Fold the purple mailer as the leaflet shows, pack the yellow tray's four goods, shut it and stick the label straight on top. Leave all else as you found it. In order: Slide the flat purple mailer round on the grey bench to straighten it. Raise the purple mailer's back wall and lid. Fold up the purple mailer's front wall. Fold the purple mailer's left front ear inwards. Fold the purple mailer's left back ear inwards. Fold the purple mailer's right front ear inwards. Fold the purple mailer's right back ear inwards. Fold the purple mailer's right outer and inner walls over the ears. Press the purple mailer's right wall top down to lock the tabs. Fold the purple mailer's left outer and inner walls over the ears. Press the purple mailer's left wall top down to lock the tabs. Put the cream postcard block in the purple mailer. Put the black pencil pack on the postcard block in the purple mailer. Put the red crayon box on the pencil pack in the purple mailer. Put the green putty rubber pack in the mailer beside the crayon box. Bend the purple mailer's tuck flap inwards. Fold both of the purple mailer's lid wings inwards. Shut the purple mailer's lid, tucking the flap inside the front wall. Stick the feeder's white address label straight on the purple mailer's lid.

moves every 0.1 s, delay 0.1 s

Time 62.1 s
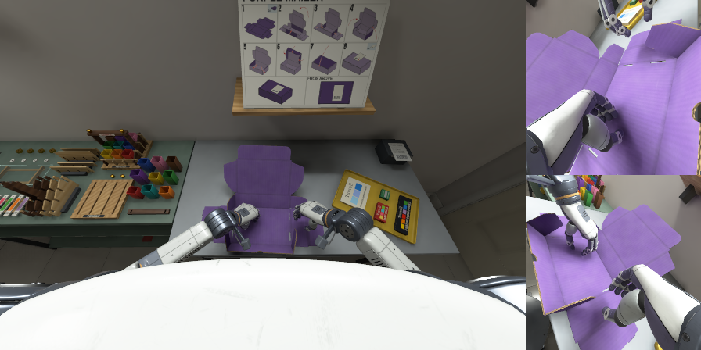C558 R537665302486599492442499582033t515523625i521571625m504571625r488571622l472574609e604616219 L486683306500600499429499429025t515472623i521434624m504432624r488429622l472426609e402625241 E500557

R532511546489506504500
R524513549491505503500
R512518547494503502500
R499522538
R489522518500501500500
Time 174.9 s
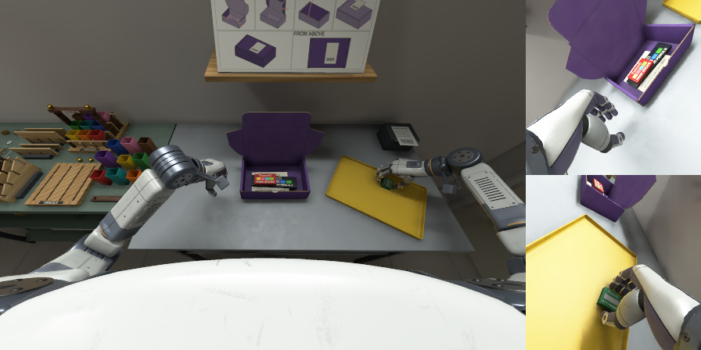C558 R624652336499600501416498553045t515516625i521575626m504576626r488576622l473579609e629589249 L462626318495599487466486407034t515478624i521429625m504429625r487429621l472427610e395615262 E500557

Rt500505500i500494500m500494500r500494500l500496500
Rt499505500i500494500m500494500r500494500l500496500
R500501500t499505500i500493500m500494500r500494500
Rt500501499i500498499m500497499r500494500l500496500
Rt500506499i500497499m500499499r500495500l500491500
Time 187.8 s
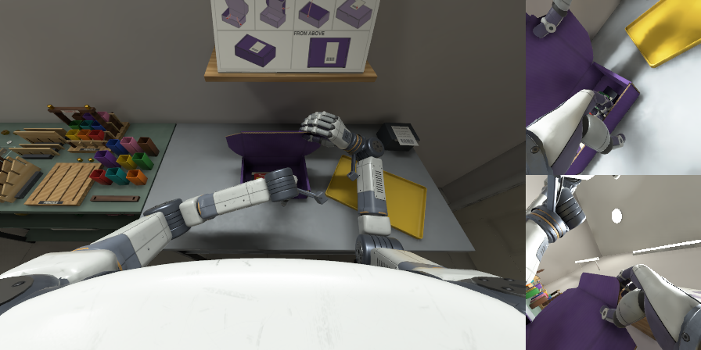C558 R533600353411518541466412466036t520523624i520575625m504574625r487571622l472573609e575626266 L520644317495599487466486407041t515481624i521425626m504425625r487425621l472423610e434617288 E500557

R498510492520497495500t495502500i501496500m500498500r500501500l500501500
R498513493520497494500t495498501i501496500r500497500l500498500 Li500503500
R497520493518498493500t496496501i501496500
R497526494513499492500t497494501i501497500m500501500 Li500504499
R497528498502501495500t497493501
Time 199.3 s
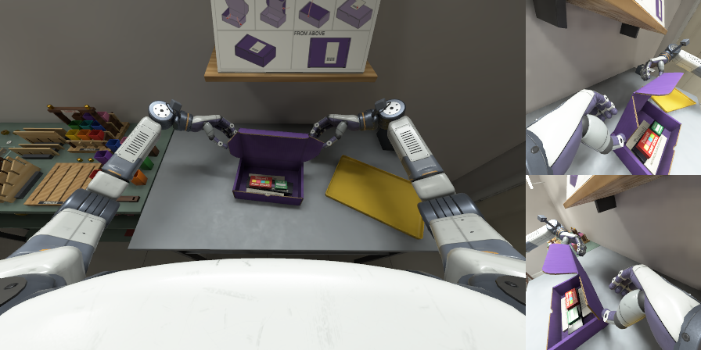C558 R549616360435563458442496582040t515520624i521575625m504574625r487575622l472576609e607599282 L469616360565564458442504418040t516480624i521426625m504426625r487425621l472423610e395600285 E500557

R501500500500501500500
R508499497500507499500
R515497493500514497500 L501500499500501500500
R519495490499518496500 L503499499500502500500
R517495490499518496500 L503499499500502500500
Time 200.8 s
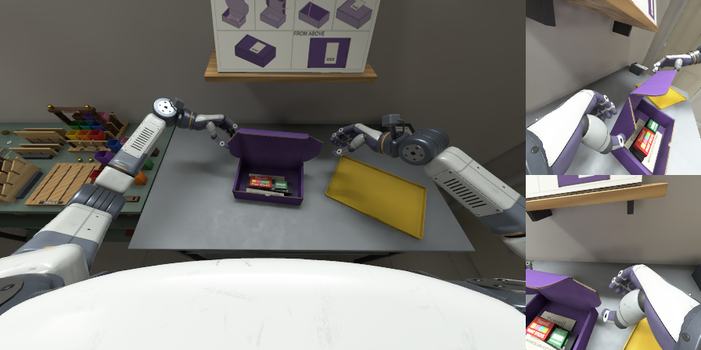C558 R559609346435575511518500598040t515520624i521575625m504574625r487575622l472576609e631584248 L471616360561563452436504423040t516480624i521426625m504426625r487425621l472423610e398599289 E500557

R483501497500515498500 L502500500500502501500
R475505505500511499500
R472507509500507500500 L501501501500501500500
R475507508500505500500 L501500501500501500500
R485505505 L501500500
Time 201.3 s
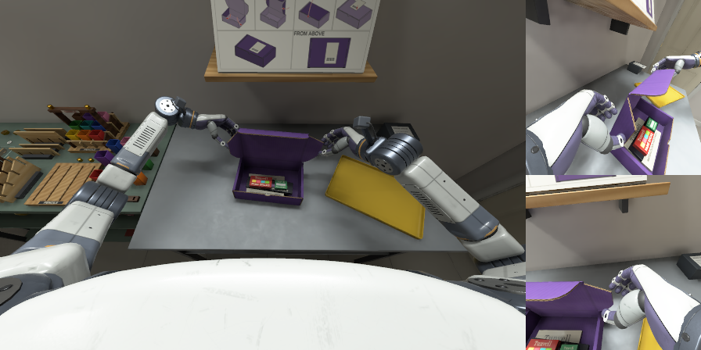C558 R548610347440576524538500593040t515520624i521575625m504574625r487575622l472576609e623597252 L472616359559563450434503425040t516480624i521426625m504426625r487425621l472423610e399599290 E500557

L501500500500501500500
L500500500
hold
hold
hold
hold
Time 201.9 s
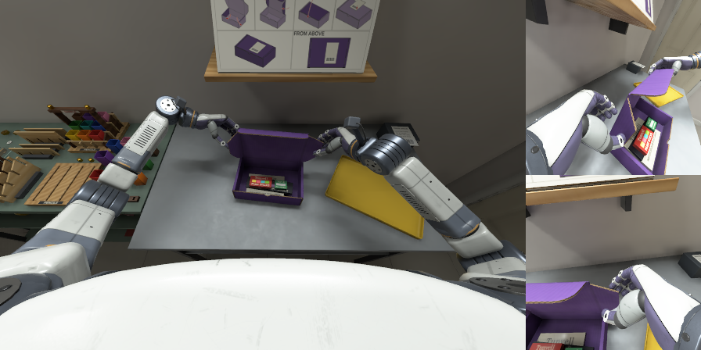C558 R546611348441577525539500592040t515520624i521575625m504574625r487575622l472576609e619601255 L472616359559563450433503426040t516480624i521426625m504426625r487425621l472423610e399599291 E500557

L500500499
hold
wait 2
R500500500500501500500t500505500i500495500m500495500r500495500l500496500
hold
R499500500500502500500t500505500i500495500m500495500r500495500l500496500
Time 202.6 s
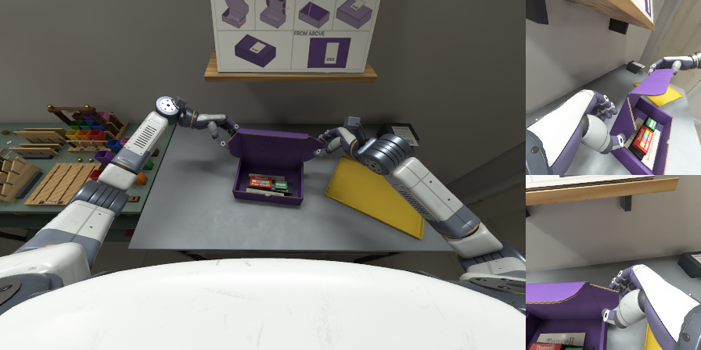C558 R546611348441577526540500592035t515522624i521572626m504572625r487573622l472574609e619601255 L472616359559563450433503426040t516480624i521426625m504426625r487425621l472423610e399599290 E500557

Rt500504500i500495500m500495500r500494500l500495500
R500500500500502500500t500504500i500495500m500495500r500495500
R500500500500502500500t500504500i500494500m500495500r500494500l500495500
R500500500500502500500t500505500i500494500m500495500r500494500l500495500
Rt500505500i500494500m500499500r500494500l500494500
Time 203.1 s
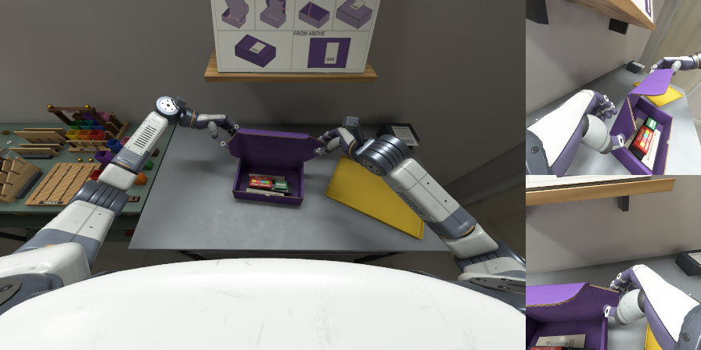C558 R546611348442577528543500590021t515528625i521564626m504565626r487564622l472568610e618602255 L472616359559563450433503426040t516480624i521426625m504426625r487425621l472423610e399599290 E500557

R499500500500501500500t500505500i500494500m500501500r500494500l500494500
R499500500500502500500t500505500i500494500r500494500l500494500
Rt500505500i500499500r500494500l500494500
R500500499500501500500t500505500r500499499l500494500 L501500500
Rt500505500l500494500 L508500496
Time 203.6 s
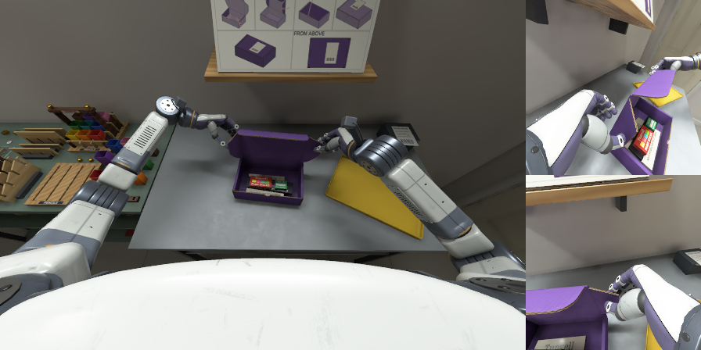C558 R546611348443577529545500589011t515536625i521557626m504565626r487556622l472558610e617603256 L472616359559563450433503426040t516480624i521426625m504426625r487425621l472423610e399599290 E500557

Rt500505500 L517500493501500499500
Rt500505500 L521500493501499499500
Rt500504498i500495499m500497499l500503500 L520500495500498499500
Rt501513495i499490497m500494498r501499500l500503500 L513500497
Rt503520490i499486495m500492497r501498499
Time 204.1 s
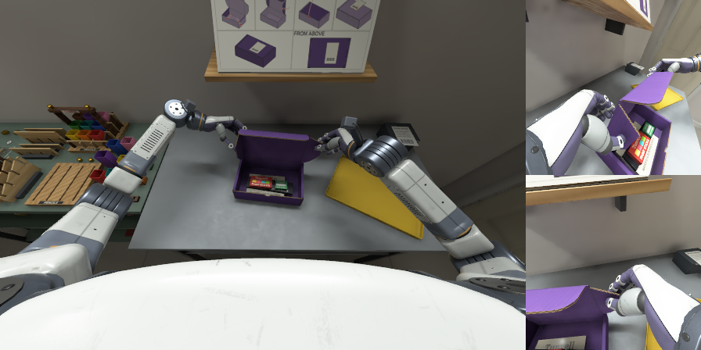C558 R546611348443577529545500589003t515542624i521557626m504564625r487557621l472555610e617603255 L480616357560563451434504425042t515482624i521425625m504426625r487425621l472423610e401601290 E500557

Rr501497499
Rt503518492m500497499
R499499500t503519492 Lt501498500
Rt504526487i498484493m501495498r500495498 L501500499500499500500t500499500m500505500r500505500l500503500
Rt503521491i499487495m500496499r500496498 L501501499499498499500
Rt504524488i499485493m500495498r501495498 L501501500499496499500m500505500r500505500l500503500
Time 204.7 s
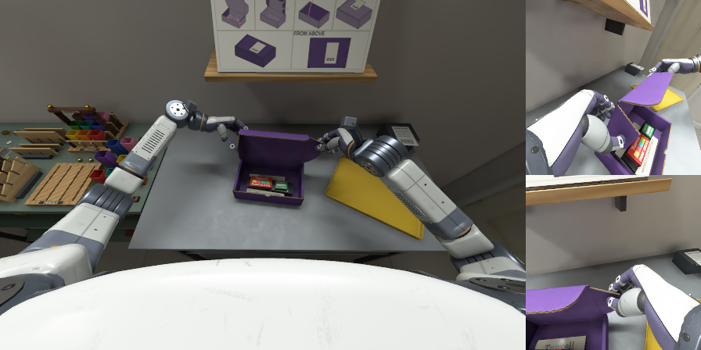C558 R546611348443577529545500589000t515544623i521556625m504560624r487558621l472556610e617603256 L481616357561563451435504424041t515482624i521425625m504427625r487426621l472424610e401601289 E500557

Rt505527486i499482492m500494498 L502501500499496499500t501500500m500505500r500505500l500504500
Rt505529483i498481491m501493497 L502501500499495499500i500499500m500505500r500505500l500504500
L502501500499495498500m500505500r500505500l500504500
Rt506530483i500480491l500499500 L502500499499495498500t501493500i500503500m500501500r500501500l500503500
Rt505529484m500493497 L502500499499496498500t501490499i500504500
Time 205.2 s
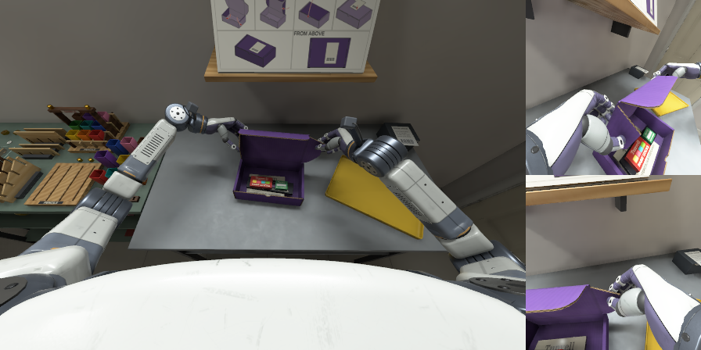C558 R546611348443577529545500589000t515545623i522555625m505559624r488558621l472556610e617603256 L481616357566560455441504420039t515483624i521425625m504435625r487435621l472430610e400603287 E500557

L503501499499495499500t501490499i500505500r501500500l500502500e495501495
L503501500500495499500i500504500m500503499r500502500l500503500
L503500500500495498500t500493499m500505499
L503500500499496498500t500493499i500503499r500502500l500503500
R499500500 L504500501499496498500r500502500
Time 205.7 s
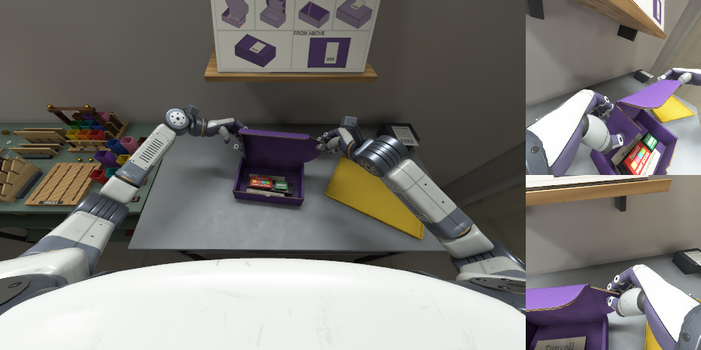C558 R546611348443577529546500589000t515545623i525555625m504559624r488558621l473555610e617603256 L483616357571558460448505415031t515478624i521430625m504436625r487436621l472434610e398604284 E500557

L505500502499496499500t500493499
L505500503500496499500i500501500l500501500
L504500503500497499500i500501500m500502500r500501500
R498500497500504500500 L503500503500497499500t501494499m500502500
R496501492500510500500 Li500501500m500502500r500501500l501501500
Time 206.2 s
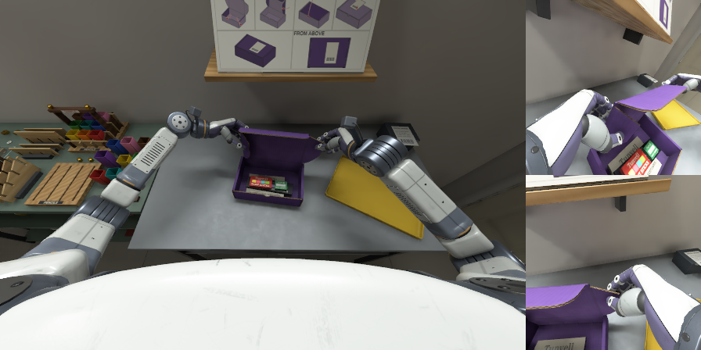C558 R546611348443577529546500589000t515545623i525555625m504559624r488557621l473555610e617603256 L484616358574556464453505412025t514475624i521433624m504438625r487438621l472436610e398605283 E500557

R492501488500515500500t506529484i494480490r500495498 Li500501500r500501500
R489501487500518500500e476522506 Lt501494499i500502500m500503499r500501500l500502500
R486501488500519501500 Lt501493499i500503500r500501500
R483501489500518501500 Lt501492499i500503500m500503499r500501500
R479501492500517500500 Lt502492499i500503500m500503500r500502500
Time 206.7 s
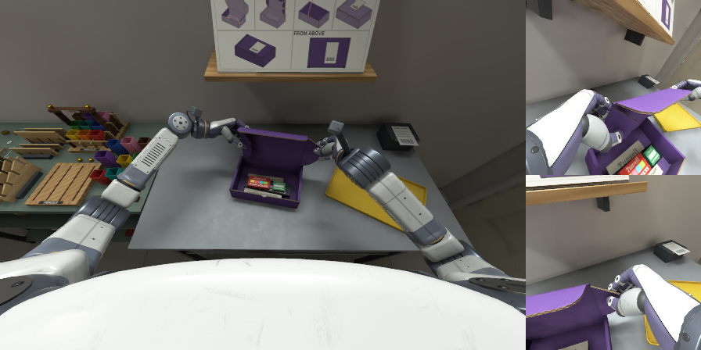C558 R543611343453577543567500574000t515545623i523555625m504559624r487557621l473555610e607612258 L485616359575556465455505411020t514472623i521435624m504440624r487440621l472438610e398605283 E500557

R476501495500517500500 Lt502492498i500503499m500505499r500502500l500502500
R480501498499512501500 Lt502492498i500504499m500506499r500503500
R488501499499506501500 Lt501492498i500505499m500506498l500503500
Lt501493498m500505498r500502500
Lt501491498i500504499m501506498r500502500l501502500
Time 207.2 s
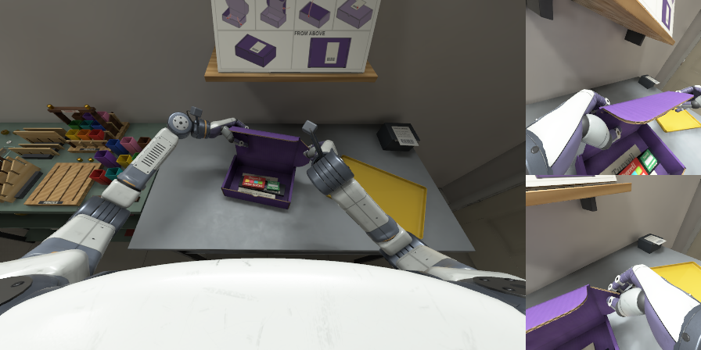C558 R535611341464577553582500557000t515545623i523555625m504559624r487558621l473555610e591621264 L485616359575556465455505411008t515465622i521440624m504444624r487443621l472441610e399605283 E500557

Lt501490497i500505499
R499501500500500500500 Lt501489497m501506498
R498501500 L501500499t501487496i500506498m500507497r500501500l500502500
R494501499 L499500497500499500500t501485495i500507497m500508497r500502500
R490501498 L496500494500497500500t501484495i499508497
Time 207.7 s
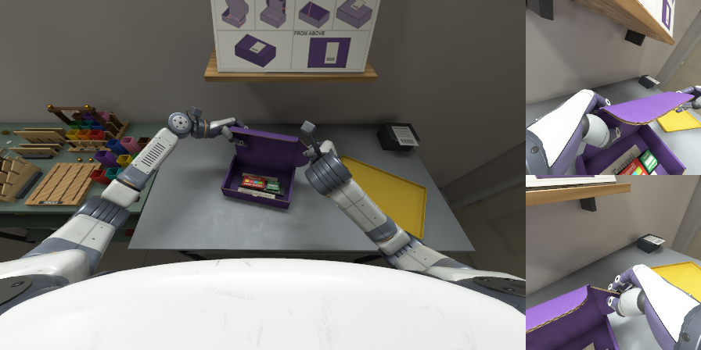C558 R534611341464577553582500557000t515545623i523555625m504559624r487558621l473555610e590621265 L485616359575556465455505411006t515464623i521442624m504445624r487445621l473444610e398605283 E500557

R486501497e491502506 L494500493499495500500t502483494m501509497
R484500497 L494500492499495500500t502481493i499509497m501510496r500501500l500501500
R483500498t507528485i496478490r501494498 L495501492500495500500t503480493i500510497m500511496r501504498
R483501499 L497501492500496499500t503479492
R483501500i496476488 L497501491500496499500t503478491i500510496
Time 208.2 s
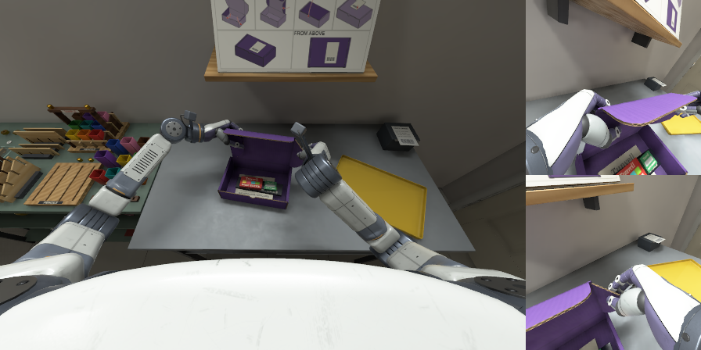C558 R529611340464577553583500556000t516546623i523557626m504558624r488555620l473555610e585622267 L480616356578556472463505407005t514464623i521443624m504446625r488447621l472445610e393605278 E500557

R483500501500498500500 L498501491499496500500t503476491i500511496m502511495r500502499
R482500501i497473487r500499500 L498501491499496500500t504475490i499512495
R482501501i497474488m500496498r500500501 L498501491500496499500
R483501501t504528485i498475489m500498499 L498501491500496499500t503474488i499513494m500512494
R485502502 L499501492499496500500t503473488
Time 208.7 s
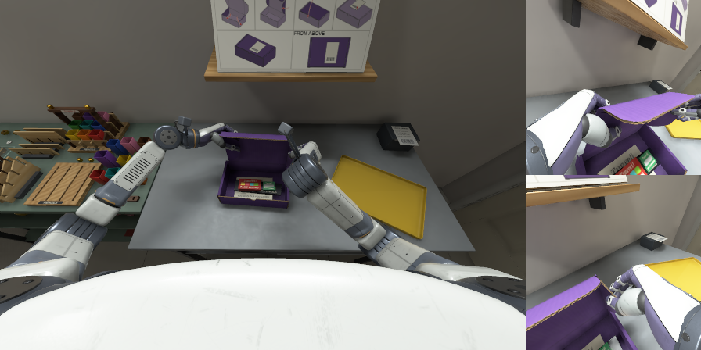C558 R522611340465577554583499556000t518545623i520560626m504555622r488552620l473555610e579624270 L477616353580556479471505404005t515464623i520443624m505446625r488448621l472445610e388605272 E500557

R488501502 L502501494t504472487i500514494
R491501501t500527485m500499499r500499500
L506501497500501499500t505471486i500515494
hold
Rt499525486i497472488m500499500r500499500
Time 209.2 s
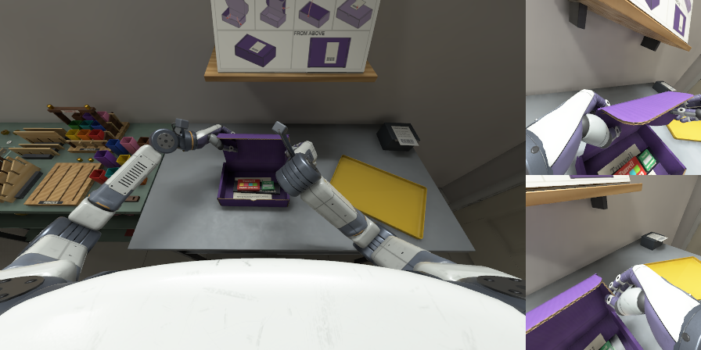C558 R520611341465577554583499555000t520546623i522562627m504556622r488551620l473555610e576624271 L475616352580557481474505404005t514464623i520443624m504446625r488448621l472445610e386604269 E500557

R496501500500495501500t499513494i498485495e508498500
R500501501500490501500t501500500i501500500m500499500r500501500
R504501502499487501500t500498500i501502500m500502500r500503500l500502500
R506502503499487501500t500496500i501503500m500504500r500505500l500505500
R508501504499487500500t497485500i500506499m500512501r500509500l499512500
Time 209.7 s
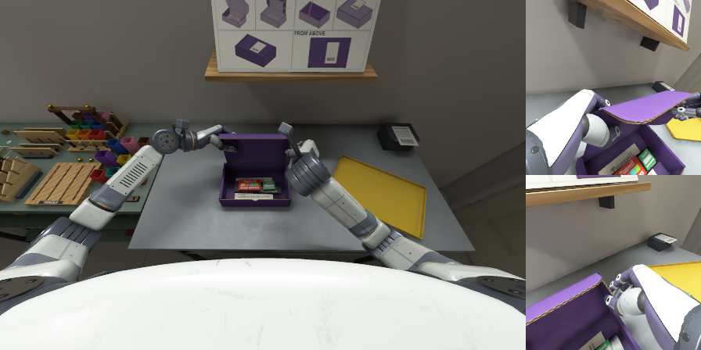C558 R521611341459576549577500564002t521544623i522566627m504557623r488552620l473556610e581623270 L476616352581556481474505404005t515464623i520443624m504446625r488448620l472445610e387605269 E500557

R508501504500488500500t496473500i500513498m500516502r500519501l499515500
R508500503500488500500t496479501i499512497m500514502l500511500
R508500503500489500500t497488501i499508497m500507501r500512501l501510499 Lt503471487i500516493m501513494
R511499500500489500500i499500500m500502501r499506500 Lt502474489i500514494m501512494r500500501
R516497493500486500500i500496501e538482486 Lt501481493i500511495m502510495r500499501
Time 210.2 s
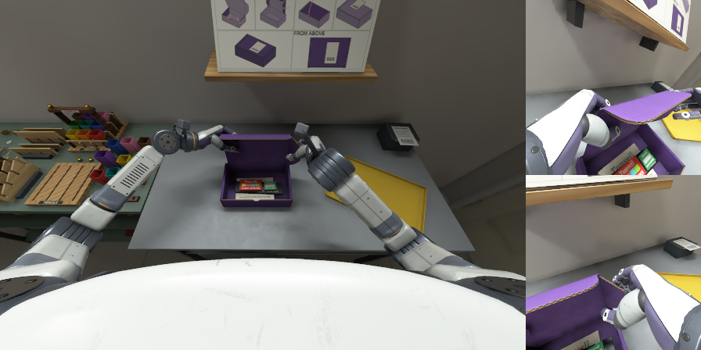C558 R525611342450577540562500579042t516519624i521579624m504574625r488572621l473574609e593619267 L477616352581556481474505404005t515464623i521443624m503446625r488449620l472445610e387605269 E500557

R520494488500483500500t499500500i500495501e546475481 Lm502510495
R521493486500482500500e547470478 Lr500502499
R520493488501482500500e545466477 Li499510496m500509495
R518496493501482500500
R515500501502482501500
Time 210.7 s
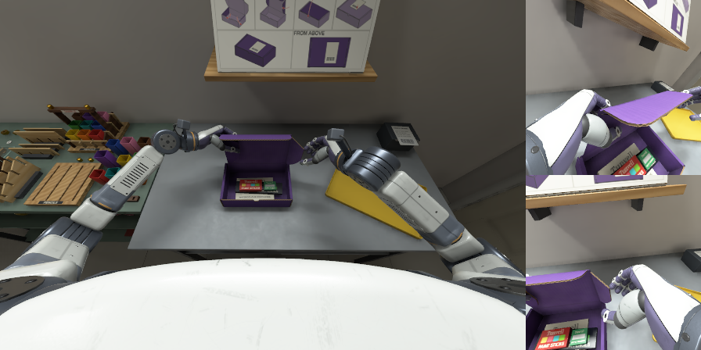C558 R534608336440577523535499594040t515519624i521575625m504574626r487575621l473577609e615606257 L477616352581556481474505404005t515465624i520444624m503447625r488449621l472445610e387605269 E500557

R511504510504482501500 Lt501477490i500512495m501510495r501502499
R509507515505482501500 Lt502473488i500514494m502511494
R508508518505483501500 Lt502470486i500515493m502512494r501503499
R507508519505483502500 Lt501474489i500514494r500502499
R506508518504483502500 Lt500481493i500510496m499509496r500501500
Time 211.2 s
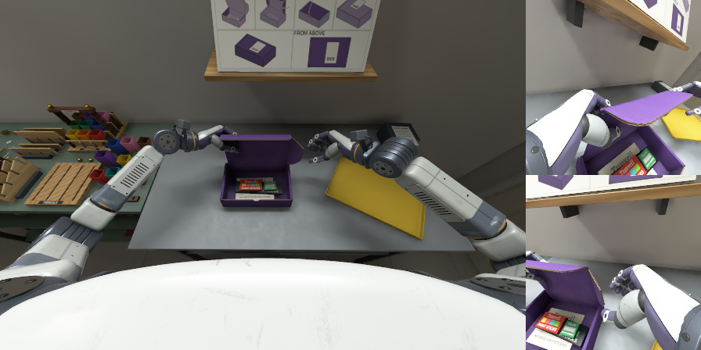C558 R539611341434575508504493600040t515519624i521575625m504574626r487575621l473577609e626592253 L477616352581556481474505404005t515465623i521444624m506446625r488449621l472445610e387605269 E500557

R503507517502482502500
R500506515500483503500
R495506514498483504500 Lm501509495
R492505512496483504500
R489504510495483504500
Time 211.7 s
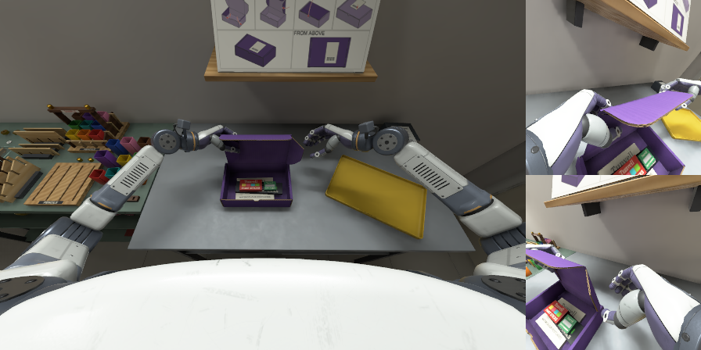C558 R539614349431571487474491596040t515519624i521575625m504574626r487575621l473577609e625590262 L477616352581556481474505404006t515465624i522444624m504447625r488449621l472445610e387605270 E500557

R488504509494483504500
R488504508494483504500
R489503508494484504500
R491502507496488503500
hold
